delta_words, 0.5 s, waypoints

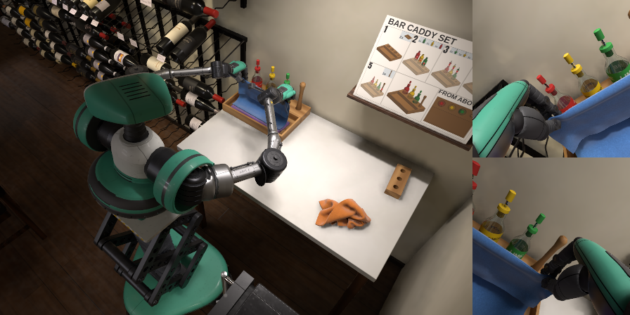R 211 1000 1176, 23 93 29, 60 -37 71, 0, tips 15 35 125, 25 49 126, 6 51 126, -10 43 56, -22 41 51. L 28 996 1332, 24 92 30, -58 38 -72, 0, tips 16 -37 125, 25 -51 126, 6 -52 126, -10 -43 56, -22 -42 51. Base. Camera 1169, -1 77 64, 100 1 0

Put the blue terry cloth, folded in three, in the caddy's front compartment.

R right 32 down 42 away 37 tipaway 0t506542478i492480490m497480487r500500500l500500500 L right 30 down 43 away 37 tipaway 0t505456475i492522489m499521487r500500500l500500500 B500500500
